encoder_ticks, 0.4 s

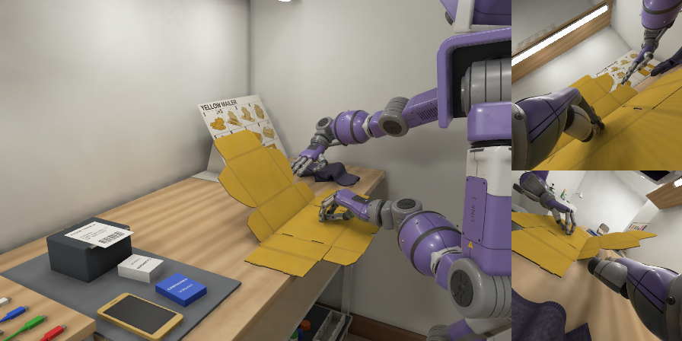R joints 86 29 -25 22 89 -93 -107, 579 -283 792, 4 28 -96, 10 95 28, 45, tips 53 88 73, 27 144 97, 4 154 102, -17 145 97. L joints 20 16 -54 114 -71 -48 75, 413 -31 791, 70 -12 -70, -69 12 -71, 0, tips 12 -49 121, 22 -50 126, 3 -53 126, -13 -48 122. Torso joints 397. Base. Camera 84 930 1214, 48 -83 -28, -86 -50 0
3022,2381,1763,2303,3066,994,829,45,53,88,73,27,144,97,4,154,102,-17,145,97,2279,2233,1436,3345,1235,1502,2899,0,12,-49,121,22,-50,126,3,-53,126,-13,-48,122,397,0,0,2048

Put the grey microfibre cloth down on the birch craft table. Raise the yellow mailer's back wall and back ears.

3026,2366,1715,2328,3003,1015,842,46,53,88,73,27,144,96,4,154,102,-17,145,97,2280,2232,1437,3328,1240,1505,2909,0,15,-47,122,21,-44,124,4,-47,124,-12,-47,122,397,0,0,2048
